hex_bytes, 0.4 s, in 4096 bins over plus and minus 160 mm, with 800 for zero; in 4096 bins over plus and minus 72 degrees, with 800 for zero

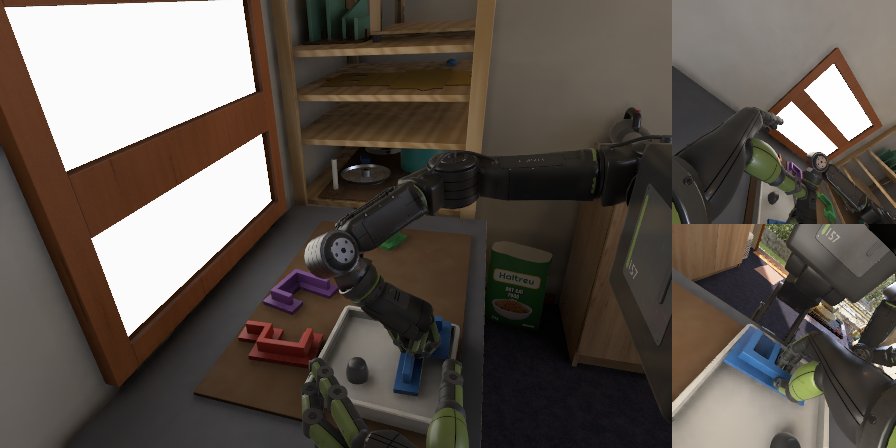R 95 517 537, 9 99 6, 95 -7 -30, 8, tips 15 34 124, 23 57 125, 6 57 125, -10 43 56, -22 42 51. L 25 287 267, -6 4 100, 100 8 6, 96, tips 15 12 123, 21 -106 124, 4 -106 125, -13 -107 122, -28 -104 102. Base. Camera 570, -3 46 89, 100 6 0

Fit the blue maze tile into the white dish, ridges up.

7FD80385C800800800FFF7FA7F980E80080880C8008008008008008008008008008008027F9800800800000800800800800800800800800800800800800800800800800800800
